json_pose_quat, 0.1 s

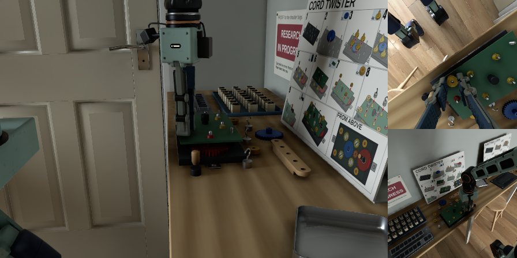R 433 47 66, -1 0 -100, 35 94 0, 22. Base. Camera 401 -610 261, 7 95 -30, 100 -8 -2
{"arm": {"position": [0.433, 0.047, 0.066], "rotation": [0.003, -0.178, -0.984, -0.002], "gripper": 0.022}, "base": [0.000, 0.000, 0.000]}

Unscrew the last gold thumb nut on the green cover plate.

{"arm": {"position": [0.432, 0.046, 0.066], "gripper": 0.033}}
